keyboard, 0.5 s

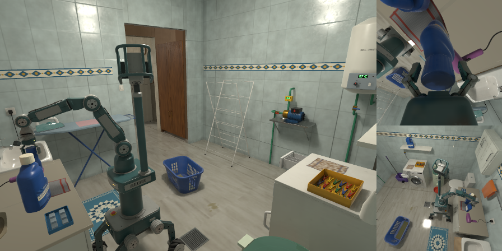R -924 477 1086, -1 100 -1, -99 -1 -16, 70. Base. Camera 1553, -1 29 96, 100 2 0

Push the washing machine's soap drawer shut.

> d10 r65 s4 k2 e2 j3 x18
